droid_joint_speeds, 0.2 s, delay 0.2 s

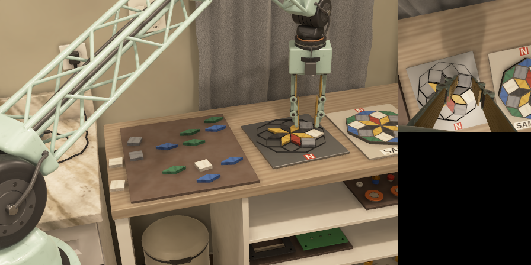R joints -17 64 60 0 56 -32, 1005 295 43, 0 0 -100, 75 -66 0, 48. Torso joints 151. Camera -43 -733 792, 47 74 -48, 83 -56 -6

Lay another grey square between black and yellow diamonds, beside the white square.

[0.00, -0.02, 0.00, 0.00, 0.01, 0.00, 0.70, 0.000]
